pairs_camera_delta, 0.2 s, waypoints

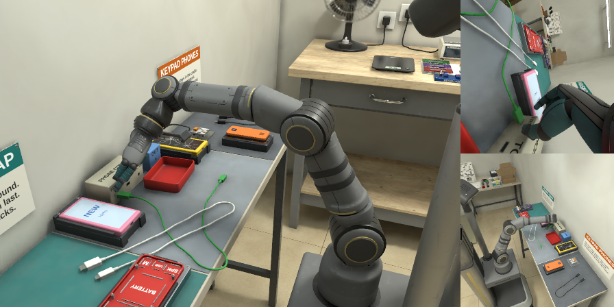R -231 61 887, -49 76 43, -18 39 -90, 21, tips 13 16 104, 13 63 105, 5 37 62. Base. Camera 1377, 0 -89 -46

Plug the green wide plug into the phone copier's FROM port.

position x=+7 y=+6 z=-1 rotation rx=+0.5 ry=+2.0 rz=-1.8 grip=-10 thumb thumb_x=+0 thumb_y=+9 thumb_z=-1 index index_x=+1 index_y=-9 index_z=-1 middle middle_x=+0 middle_y=+0 middle_z=+0
